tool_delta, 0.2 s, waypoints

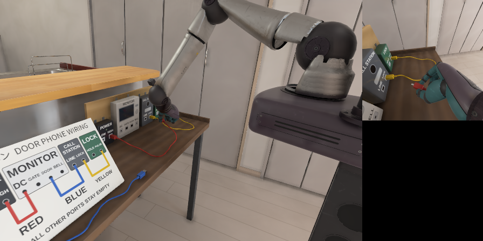R -57 354 926, -35 81 47, 81 1 59, 4, tips 15 32 124, 16 58 126, 7 44 66, -10 40 60, -21 40 54. Camera 1127, 3 36 93, 100 -7 0

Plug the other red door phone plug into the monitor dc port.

R487432494514500481496t501505499i501495499m500500500r501500501l501499501
